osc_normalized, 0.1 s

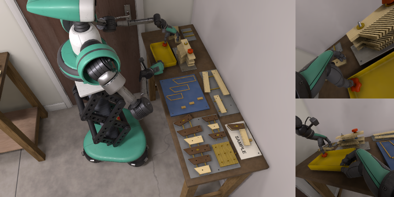R 432 61 881, 32 78 -54, 95 -26 20, 0, tips 14 40 124, 24 53 125, 5 51 125, -10 43 56, -22 42 51. L 620 219 890, -1 -1 -100, -99 16 0, 76, tips 15 -1 124, 23 -92 126, 7 -92 125, -10 -40 66, -22 -39 60. Base. Camera -41 -978 2033, 20 55 -81, 92 -40 -4

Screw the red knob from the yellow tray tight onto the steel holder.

[0.000, 0.000, 0.000, 0.000, 0.000, 0.000, 1.00, 0.000, 0.000, 0.000, 0.000, 0.000, 0.000, 0.000, 0.000, 0.000, 0.000, 0.000, 0.000, 0.000, 0.000, 0.000, -0.007, 0.001, 0.006, 0.000, 0.000, 0.000, -0.58, 0.000, 0.000, 0.000, 0.000, 0.000, 0.000, 0.000, 0.000, 0.000, 0.000, 0.000, 0.000, 0.000, 0.000, 0.000, 0.000, 0.000, 0.000]
